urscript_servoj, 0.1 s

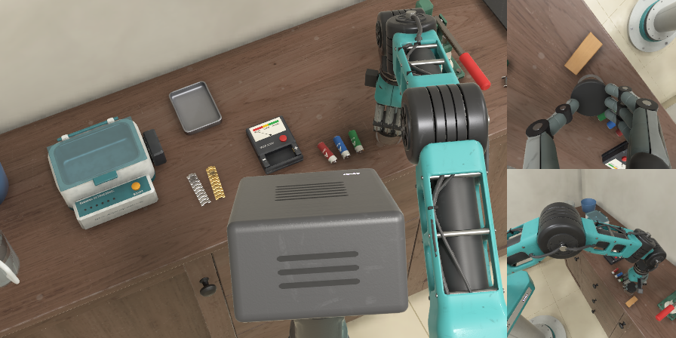R joints -26 63 60 -1 60 -159, 586 274 61, -4 -1 -100, -99 -10 4, 33, tips 0 -24 121, 19 24 123, 0 24 123, -19 24 123. Camera -247 96 1244, 46 27 -85, 39 -92 -8
servoj([-0.4463, 1.0993, 1.0390, -0.0156, 1.0407, -2.7797])
rq_move(175)
set_thumb([0.000, -0.024, 0.121])
set_index([0.019, 0.024, 0.123])
set_middle([0.000, 0.024, 0.123])
set_ring([-0.019, 0.024, 0.123])

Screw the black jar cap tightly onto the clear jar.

servoj([-0.4453, 1.1244, 1.0475, -0.0236, 1.0149, -2.6606])
rq_move(172)
set_thumb([0.000, -0.025, 0.122])
set_middle([0.000, 0.023, 0.123])
